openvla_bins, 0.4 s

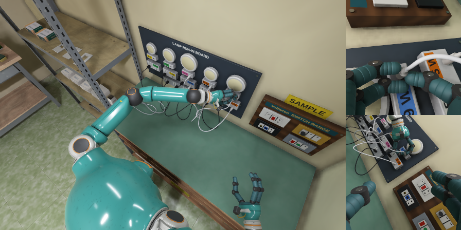R 294 264 719, 1 -87 49, 46 -43 -78, 79, tips 0 -48 146, 12 47 147, -12 48 147. L 324 -87 919, 95 2 31, -27 51 81, 0, tips 0 11 128, 12 -11 130, -12 0 126. Base. Camera 1024, -7 -55 -83

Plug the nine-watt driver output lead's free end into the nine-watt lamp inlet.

128 128 128 128 128 128 161 128 128 128 128 128 128 128 128 128 127 133 124 128 128 128 0 128 137 133 128 117 134 128 127 129 128 128 128
